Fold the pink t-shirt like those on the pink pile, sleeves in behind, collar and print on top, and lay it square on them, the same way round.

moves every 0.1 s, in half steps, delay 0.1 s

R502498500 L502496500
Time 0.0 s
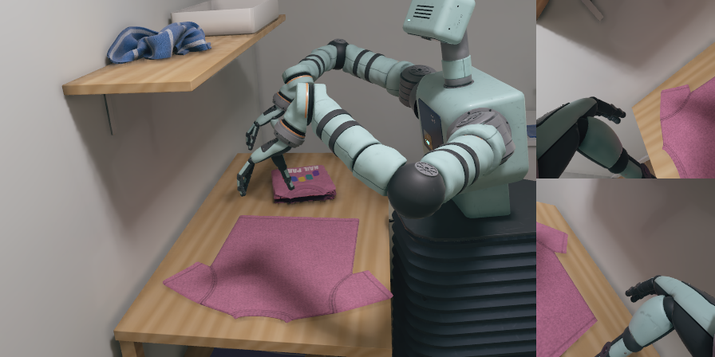C522 R492630619500600500400500498080t513490603i518589604m503590605e552581686 L494617513500600500600500502080t513510603i518411604m503410605e557597455

B500503494
R502496500 B501509479
B502516462
B503521449
B504523445
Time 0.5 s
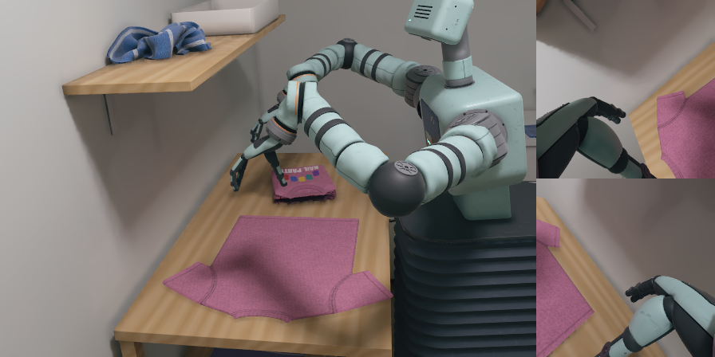C522 R496630625500600500400500506080t513490603i518589604m503590605e559581686 L489617520500600500600500494080t513510603i518411604m503410605e549597456

B504522449
L502498500 B502517460
B501509478
hold
hold
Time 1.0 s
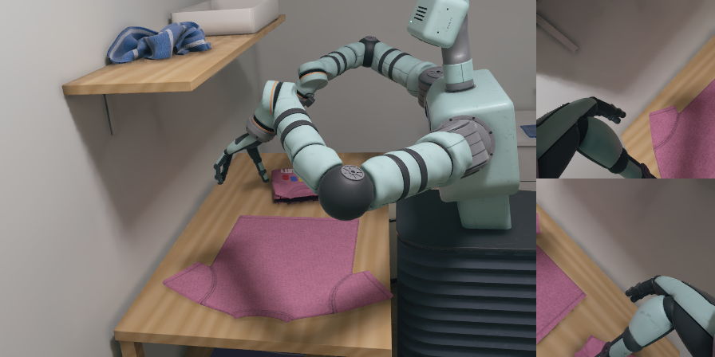C522 R503629633500600500402500521080t513490603i518589604m503590605e576581685 L480617530500600500598500479080t513510603i518411604m503410605e529597459

hold
hold
hold
hold
R502500494496502500500
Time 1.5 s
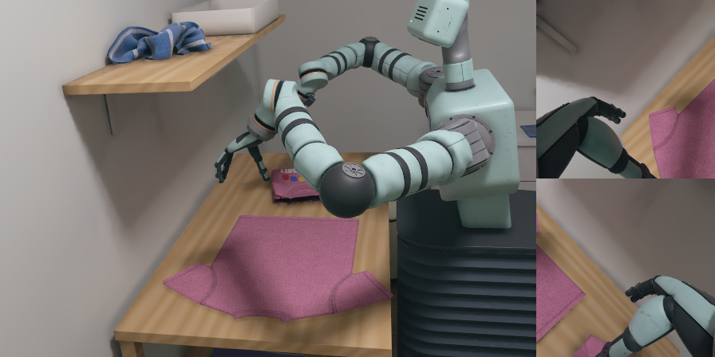C522 R503630633500600500402500520080t513490603i518589604m503590605e576581685 L481617530500600500598500480080t513510603i518411604m503410605e529597459

R504506484486504498500
R505512470472508495500e494512500
R507518454458514491500e492514498
R509520436444522487500e488526498
R510518422432530481500e488532500
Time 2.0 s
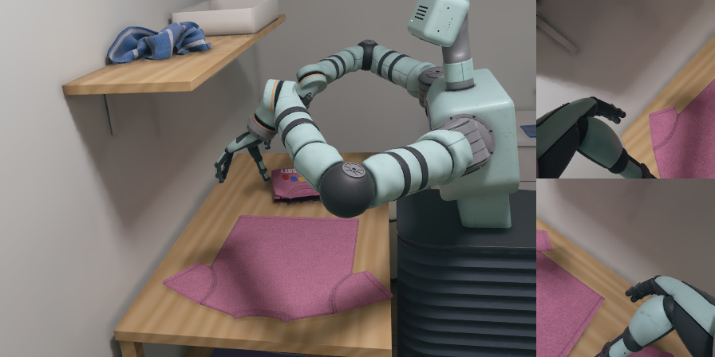C522 R504633624504596474405512528080t513490603i518589604m503590605e575583685 L481617530500600500598500480080t513510603i518411604m503410605e530597459

R512512414419536472500e488538500
R508500410407544464500e490542500
R504488412397554454500e492548500
R496472420389562442500e494552500
R485462434384568428500e494558498
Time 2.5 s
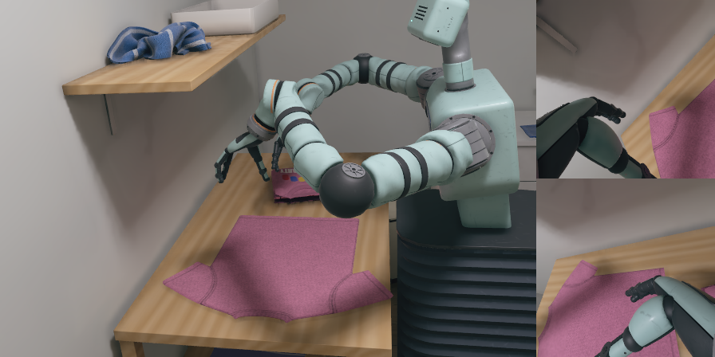C522 R505632598502540409434569529080t513490603i518589604m503590605e572593685 L481617530500600500598500480080t513510603i518411604m503410605e530597459

R471458457380570416500e496564496
R458460483376572409500e502564498
R446470511376570403500e506566498
R441486535376568399500e508568496
R439508553376566397500
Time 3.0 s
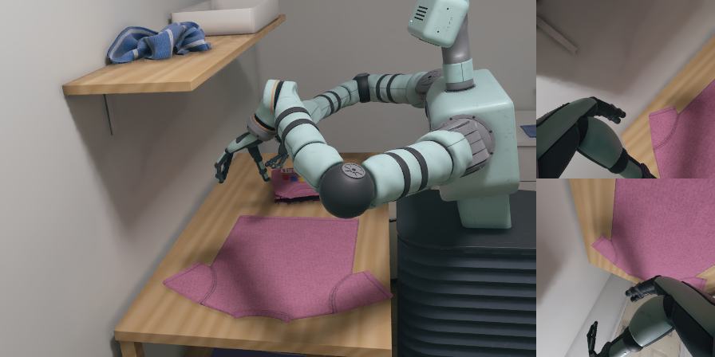C522 R491621593434463435507584446080t513490603i518589604m503590605e572609685 L481617530500600500598500480080t513510603i518411604m503410605e529597459

R445530567378562403500
R454550575382558408500
R466564577388556416500e520560490
R480572572398554428500e520548492
R491574562409548438500e518544492
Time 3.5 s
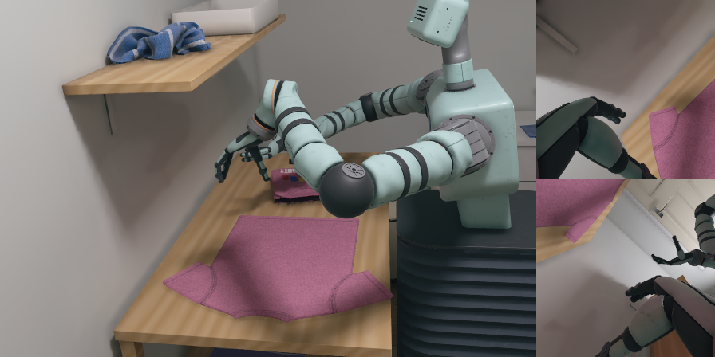C522 R477635615401514508489480403080t513490603i518589604m503590605e576625683 L481617530500600500598500480080t513510603i518411604m503410605e529597459

R499572552421544448500e516540492
R503564544437538457500e514530492
R507550534451530469500e510522494
R508534522468522479500e506516496
R506518510484514488500e502510496
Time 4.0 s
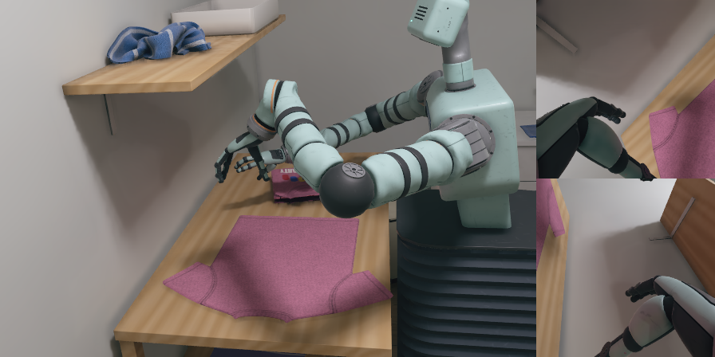C522 R477655627422561515443442442080t513490603i518589604m503590605e581634682 L481617530500600500598500480080t513510603i518411604m503410605e529597459

R504504504494506496500
hold
hold
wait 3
R504492498
hold
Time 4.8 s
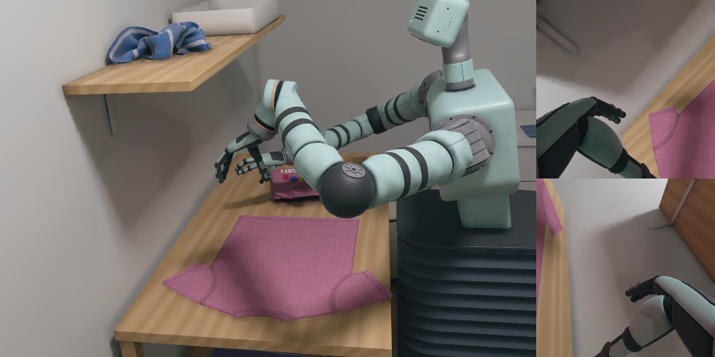C522 R478656628425564516439441447080t513490603i518589604m503590605e582635681 L481617530500600500598500480080t513510603i518411604m503410605e529597459

hold
hold
R500502500498504496500t500505501i500495501m500495500 L488508504t500495501i500505501m500505500
R498506498494508490500t500510501i500490501m500489500 L474518507t500490501i500510501m500511500
R496508496492510488500t500511501i500488501m500488500 L464526509t500489501i500512501m500512500
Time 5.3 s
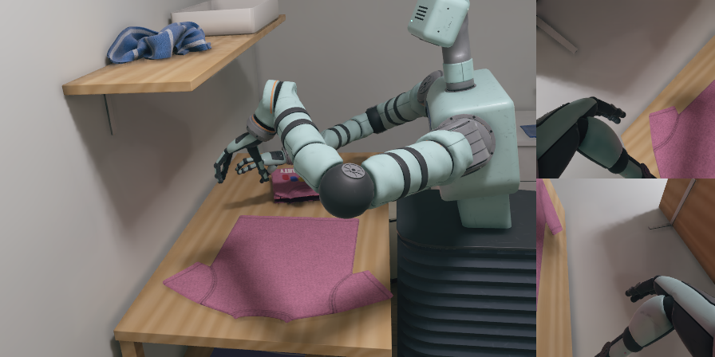C522 R478656628426565516437442448080t513490604i518588605m503589605e581635681 L480618531500600500598500480080t513509604i518412605m503411605e529598460

R496510496492512486500t500513500i500488500m500488500 L460530509t500487500i500512500m500512500
R496512496490514484500t500512500i500489500m500488500 L458534511t500489500i500511500m500512500
R496512496490514482500t500511500i500489500m500488500 L454540513t500489500i500511500m500512500
R496514496490516480500t500505500i500498500m500498500 L450546513t500495500i500502500m500502500
R494516496488518480500t501516498i500491499m500496499 L450548513t501484498i500508499m500504499
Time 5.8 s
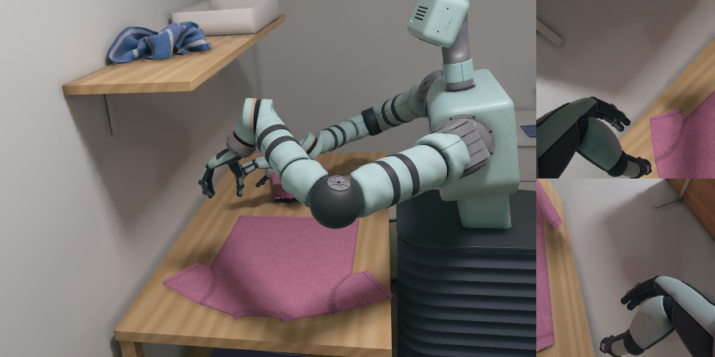C522 R476660627438577518424448462048t513509605i518569606m503570605e577635678 L467628533501600500598499480049t513492605i518431606m504430605e525606466

R492516496488518480500t500503500i500496500m500496500 L448552513t500497500i500504500m500504500
R492516496488518478500t500502500i500497500m500498500 L448556513t500498500i500503500m500502500
R492518496486520478500t500512497i500491498m500493499 L450558513t500488498i500510499m500507500
R494518496486520478500t500499500i500501500m500499500e472498477 L450558511t500501500i500499500m500501500
R494516496488520476500i500502500m500499500 L452560511i500498500m500501500
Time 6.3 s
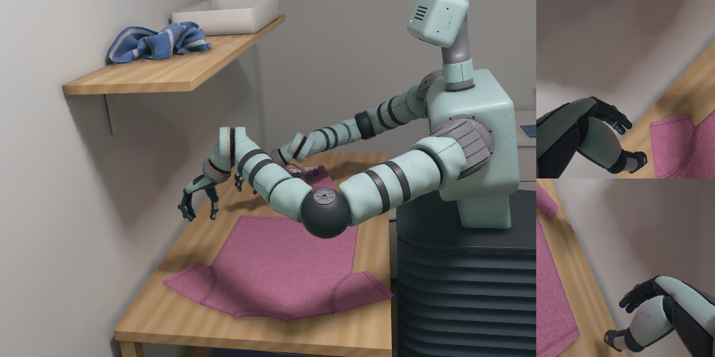C522 R474667626459590516409461482033t513517604i518562605m504565605e570637672 L452643537501600500598499480034t513483604i518438605m504435605e521615476

R494516496488518478500 L454560511
R494516496488518480500 L458560509
R494516496488518480500 L462558509
R494516496488518480500 L464556509
R494514498488516482500 L468554507
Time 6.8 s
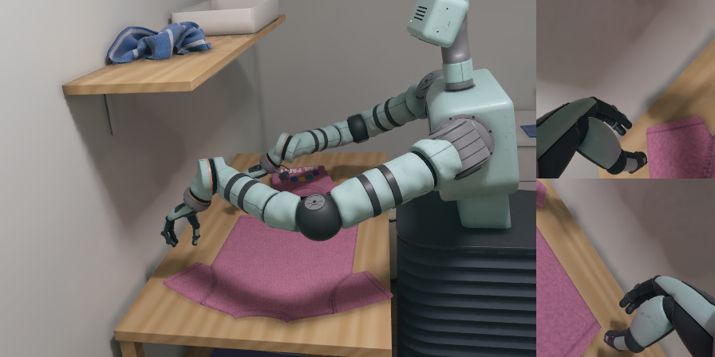C522 R473673625481598510402481503036t513515604i518564605m504564605e564637666 L440661540501600500598499480036t513485604i518436605m504436605e519622487

R494514500490514484500t500499500 L474550505
R496512498492512486500 L478544504
R496508498494510488500 L482538504
R498506498494510490500 L486530504
R500502500496506494500 L494516502
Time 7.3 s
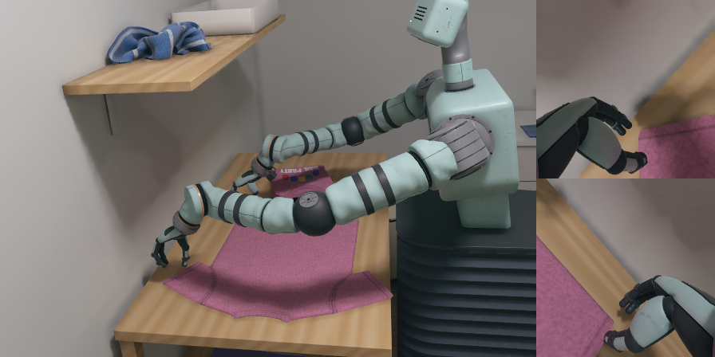C522 R471677624497600502402497517036t513515604i518564605m504564605e559637660 L432676541501600500598499480036t513485604i518436605m504436605e518626498

hold
hold
L504496500
hold
hold
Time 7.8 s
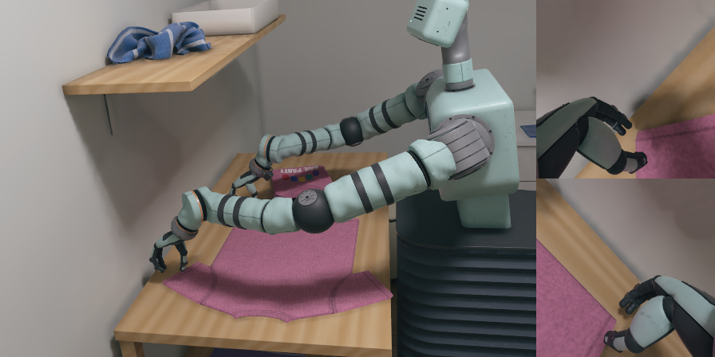C522 R471678624500600500402500520037t513515604i518564605m504564605e558636659 L430678542500600500598500480036t513485604i518436605m504436605e518626501

hold
hold
L504494500
L506492500
L506492500
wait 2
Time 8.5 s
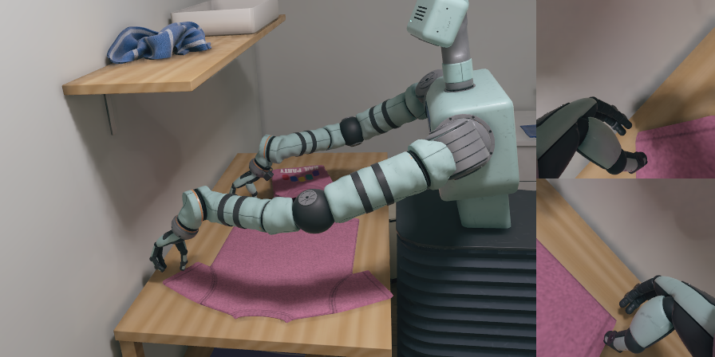C522 R471678624500600500402500520037t513515604i518564605m504564605e558636659 L430678542500600500598500480036t513485604i518436605m504436605e518626501

R504502498 L506500502
R504508494 L508506504
R506512492 L510512504
R506514494 L510514504
R504514496 L508516504
R504516496 L508516504
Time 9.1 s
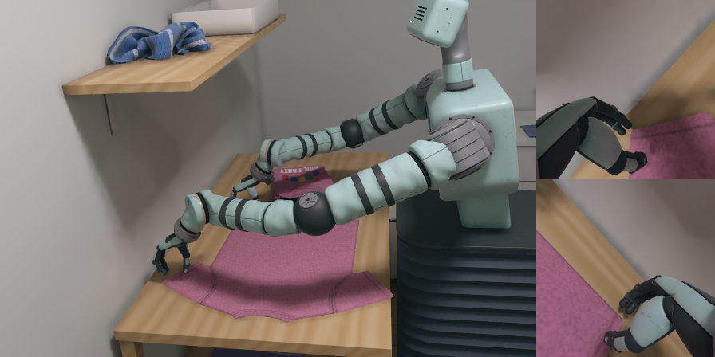C522 R472681623500600500402500520037t513515604i518564605m504564605e559638658 L432681543500600500598500480036t513485604i518436605m504436605e519627501

R504516496 L506516502
R504514498 L504516500
R502512500 L504512500
R502510500 L504508500
L504504500
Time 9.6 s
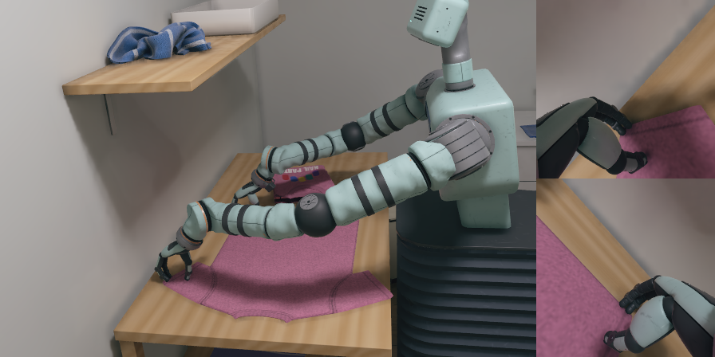C522 R472686622500600500402500520037t513515604i518564605m504564605e559640657 L432686543500600500598500480036t513485604i518436605m504436605e519629503

hold
hold
Lt500501500
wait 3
Rt500499501 Lm500499500
Rm500500501
R502502500 Lt499501501
R502504500 L504504500m500499501
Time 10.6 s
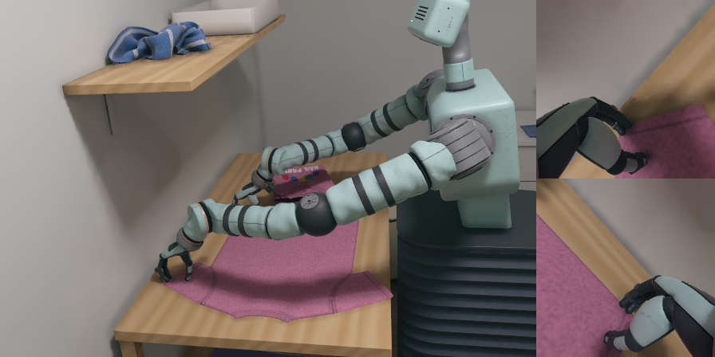C522 R472687622500600500402500520036t513515605i518564605m503564605e559640657 L432686543500600500598500480037t513485604i518436605m504436605e519629504

R502506500
hold
Rm500501499 Li500501500
Lt500502500
hold
R502504502t500505500i500495500m500496500 L504504498t500494500i500505500m500505500
L504502498
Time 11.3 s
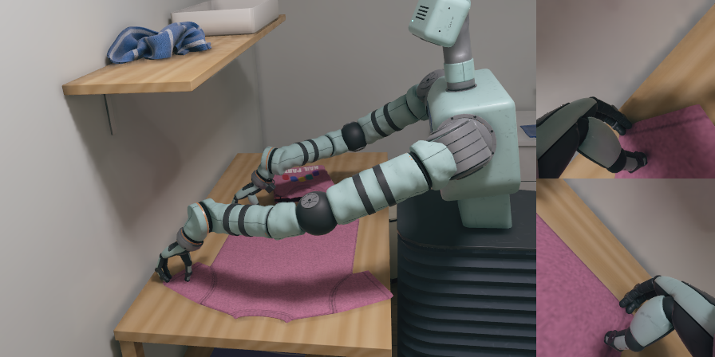C522 R472687622500600500402500520036t512515605i518564605m503565605e559640656 L432686543500600500598500480036t512485605i518436605m503436606e519629505

R502502502 Li500505500m500506500
Rt500506499i500496500m500496500 Lt500494500i500505500m500506500
Rt500506499i500496500m500496500 Lt500493499i500505500m500506500
Ri500496500m500496500 Lt500493499i500505500m500506500
Ri500496500m500496500 Lt500493499i500505500m500506500
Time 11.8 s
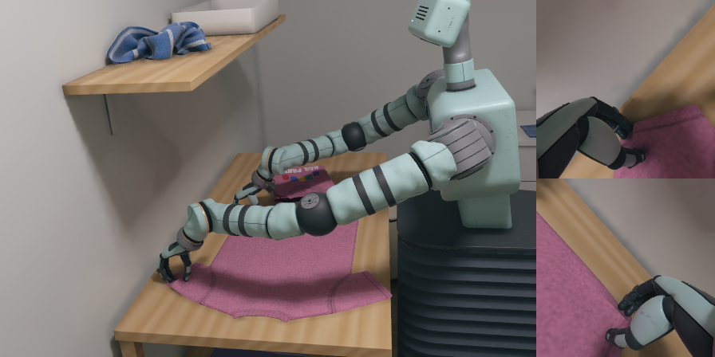C522 R472687622500600500402500520026t512519604i518558605m504559605e559640657 L432686543500600500598500480024t512480605i517443605m504444606e519629504

Rt500504500i500496500m500496500 Li500505500m500506500
Ri500495500m500496500 Lt500496500i500505500m500506500
Rt500504500i500495500m500496500 Lt500496500i500505500m500506500
Rt500504500i500495500m500496500 Lt500495500i500505500m500506500
Rt500505500i500495500m500496500 Lt500495500i500505500m500506500
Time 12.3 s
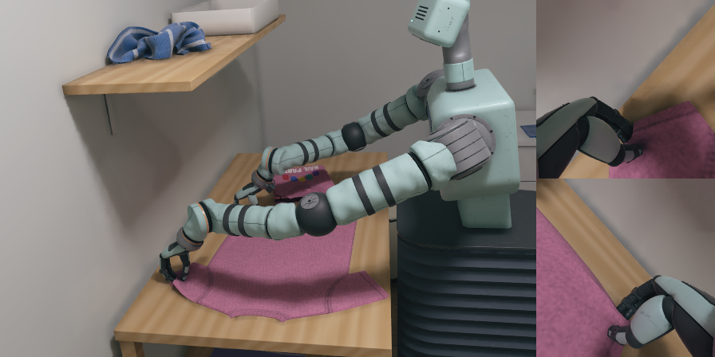C522 R472687622500600500402500520017t512523604i518551605m504553605e559640657 L432686543500600500598500480010t513473605i517449605m504452606e519629504

Ri500495500m500496500 Lt500494500i500506500m500506500
R500502500t500505500i500495500m500496500 Lt500494500i500506500m500506500
Rt500505500i500494500m500496500 Lt500493499i500506499
Rt501506500i500494499m500495500 Lt500492499i500507498m500504499
Rt501507499i500493498m500495500 Lt501489497m500504498
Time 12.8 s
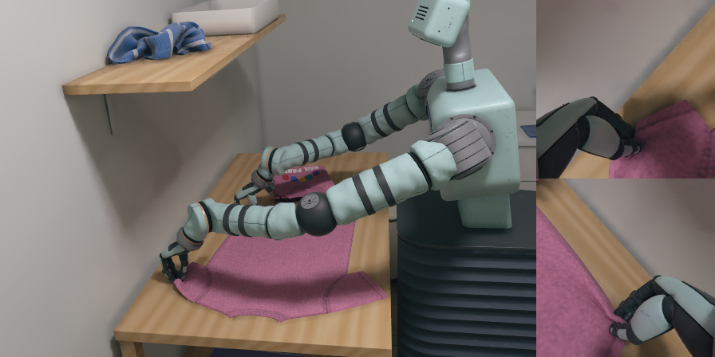C522 R472686622500600500402500520007t512526605i518545606m504547605e559640657 L432686543500600500598500480000t513470606i518456606m503459606e519629504

Rt501502499m500495500 Lt502476490i499514494m501509495
Rm500495500 Lt504465481i497522488m502513492
Rm500495500 Lt505462478i498525486m502513491
Rt501513497i499494498m500497498 Lm502513492
Rt503526490i498487493m501495495
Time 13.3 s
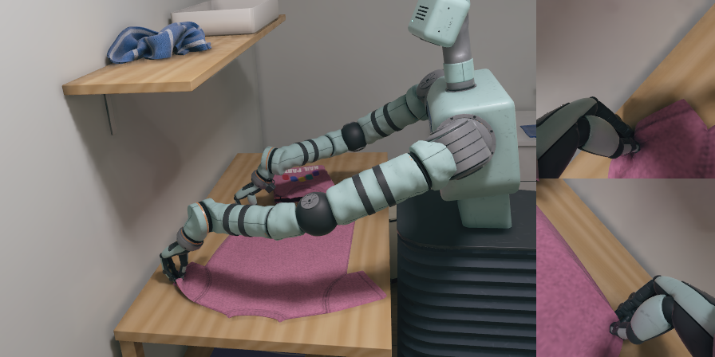C522 R472686622500600500402500520001t512527605i518541605m503540606e559640656 L432686543500600500598500480000t512468605i517457606m503461605e519629504

Rt505536482i497479488m501491493 L504502500
Rt505535481
hold
Ri497477487
R502500502 L504498500
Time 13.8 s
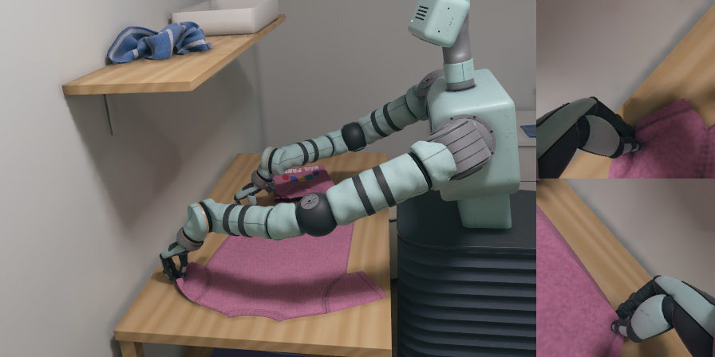C522 R472687622500600500402500520000t512530604i518542605m503541604e559640656 L432686543500600500598500480000t513468605i518457606m504461605e519629504

R504492502502500502500 L506478500500500504500
R506482500502500506500m501489494 L510456498502500506500
R508476498500500508500 L516446496502500506500
R510478498500500508500t506534482 L522448496502500508500
R510480498502500506500 L526452495502500508500
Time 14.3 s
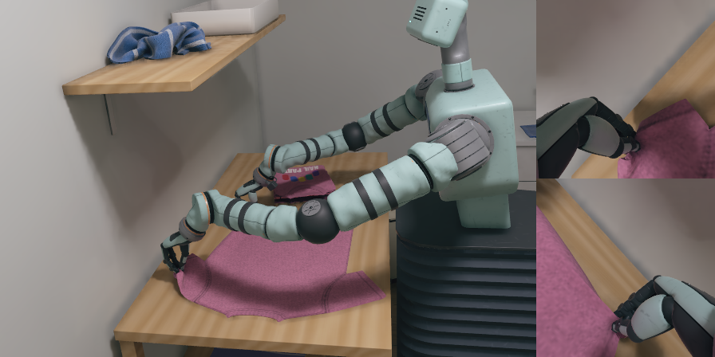C522 R472683622495600501402495520000t511531604i518541605m504541605e560640658 L434678543496600501598504480000t513468605i518457606m504462605e520629496

R510482500502500506500 L528456493500500506500
R510484500502500506500e504496510 L532460493500500506500e507492460
R512484498502500508500 L536460493502500506500
R514484496500500508500 L540464491502500506500
R514486498500500506500 L544468491502500506500
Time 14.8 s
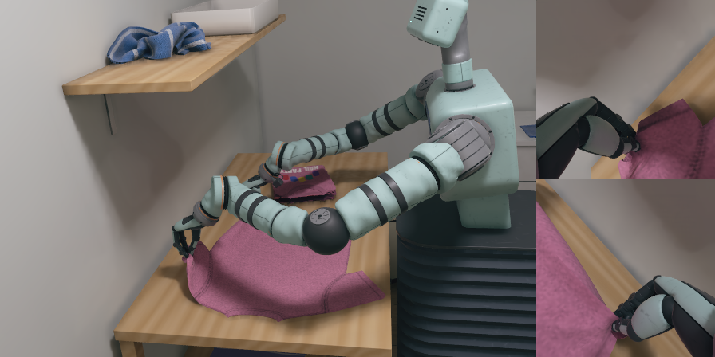C522 R475679622489599503403488520000t511531604i518541605m504541605e562640661 L442667541489599502597512480000t513468605i518457606m504462605e522628484

R514490498502500506500 L548472491502500506500
R516490498502500506500 L550474491502500506500
R518490498502500506500 L552480489500500506500
R516492498500500508500 L554484489500500506500
R516494498500500508500 L554488489502500506500
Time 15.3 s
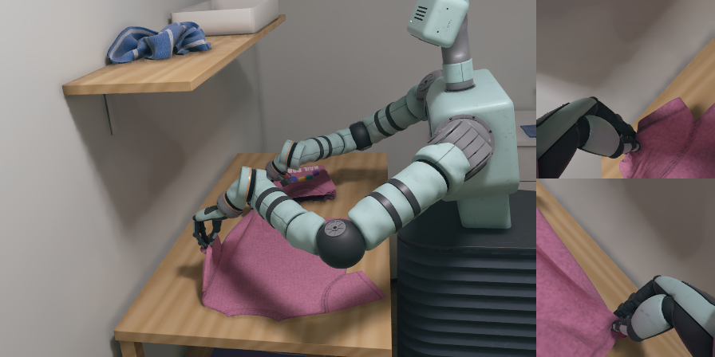C522 R478677621483598504404482520000t511531604i518541605m504541605e566642663 L455660538482598503596519480000t513468605i518457606m504462605e528629472

R516494498502500506500 L552492491502500504500
R512496498 L532494495500500502500
R506498500500500502500
L502498500
R500498500
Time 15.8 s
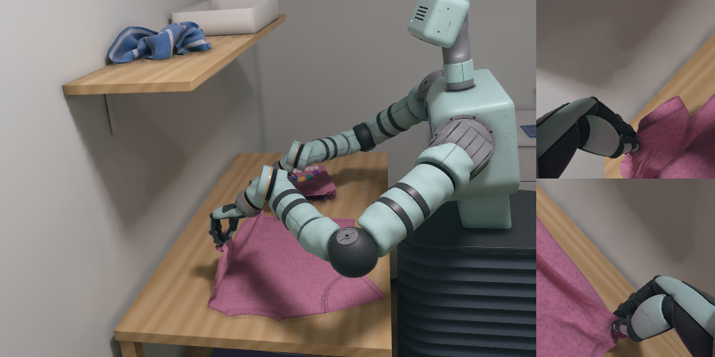C522 R481677620479598504404478519000t511531604i518541605m504541605e568644665 L463659537479598504596522481000t513468605i518457606m504462605e532630466

hold
hold
hold
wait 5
R510498500500500502500 L516498498500500502500
R516498500 L532500493502500504500
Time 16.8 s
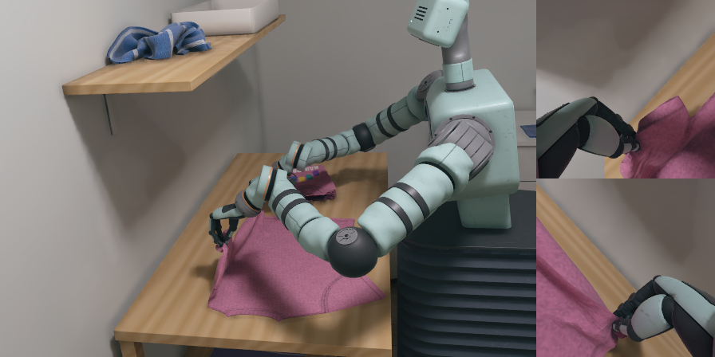C522 R481677620479598504404478519000t511531604i518541605m504541605e568644664 L463659537479598504596521480000t513468605i518457606m504462605e532630466

R520496502502500504500 L540500491502500506500
R522496502502500506500 L546502489500500506500
R522498500500500506500 L550506489500500506500
R524500500500500506500 L550510489502500506500
R526500499502500508500e516504510 L550516489502500508500e529510475
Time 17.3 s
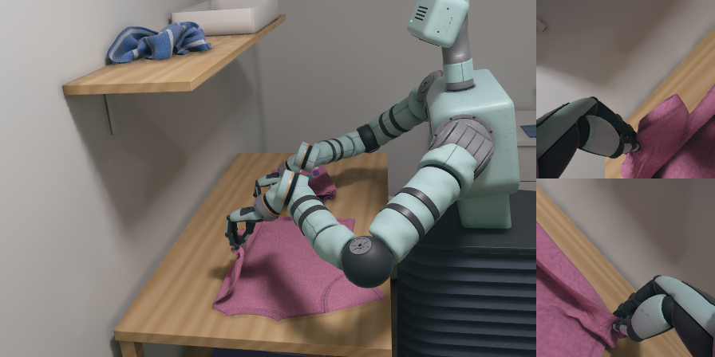C522 R485677620475597505405474519000t511531604i518541605m504541605e572646666 L474661534474596505594527481000t513468605i518457606m504462605e539633459

R526502499502500508500 L550520489500500508500
R524504500502500508500 L546526491500500506500
R522506500502500508500 L542532491502500506500
R520508500502500506500 L536534491502500506500
R518510500502500506500 L532532493500500506500
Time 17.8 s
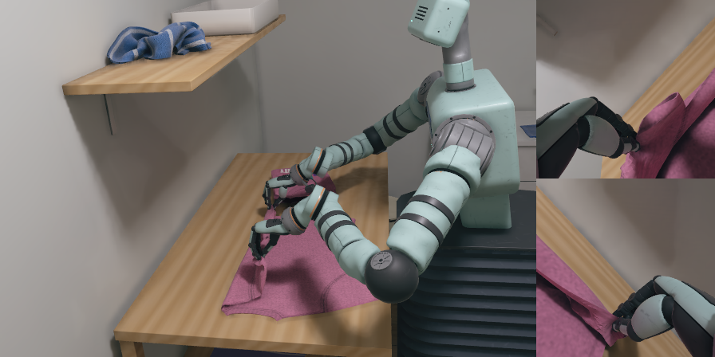C522 R491678620467594507408467519000t511531604i518541605m504541605e578648669 L486668531467594507592533481000t513468605i518457606m504462605e548637453

R514508500500500506500 L526530493500500506500
R512506500500500504500 L522526496
R508504500 L512514498
R504500500500500502500 L504502500
hold
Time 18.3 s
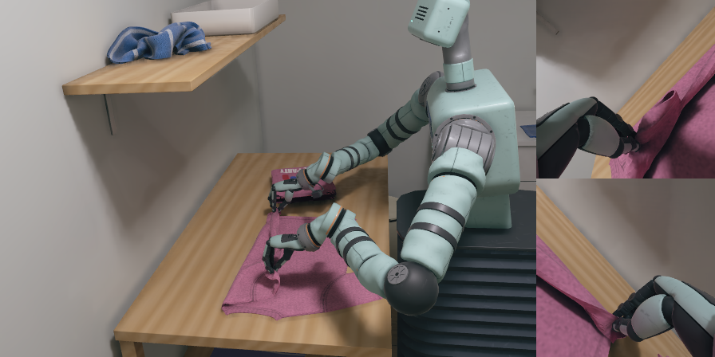C522 R495680620464593508409463518000t511531604i518541605m504541605e581651669 L492675530464593507591537481000t513468605i518457606m504462605e555642451

hold
hold
L502496500500500502500
hold
hold
hold
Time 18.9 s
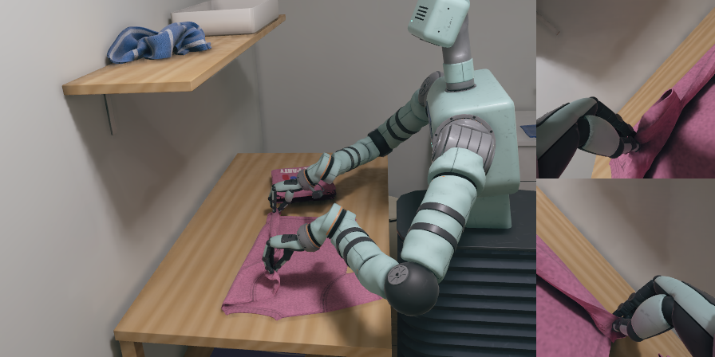C522 R495681620463593507409462518000t511531604i518541605m504541605e582651669 L492675530463593507591538481000t513467605i518457606m504462605e555642451

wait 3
R498500500 L502504502
R494502502500500502500 L500510502500500502500
R490504502502500504500 L498514500500500504500
R488506502502500504500 L498518500500500504500
R488506502500500504500 L498520502502500504500
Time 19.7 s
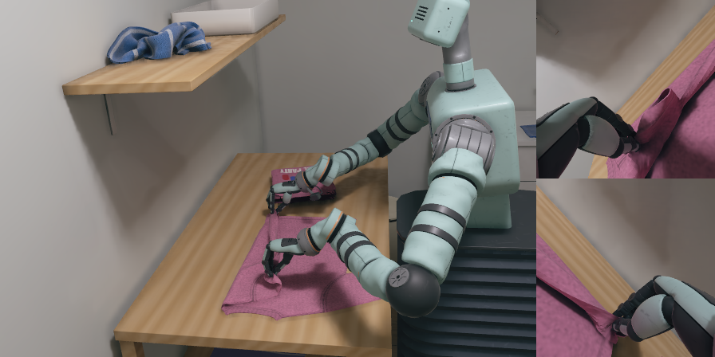C522 R493682620462592508410461518000t511531604i518541605m504541605e581651668 L492679530462592507590539481000t513467605i518457606m504462605e556643452

R488506502500500506500 L498518500502500504500
R490506502 L498514500500500504500e500502502
R492504502500500502500 L500512500500500504500
R496500502500500502500 L500506500
hold
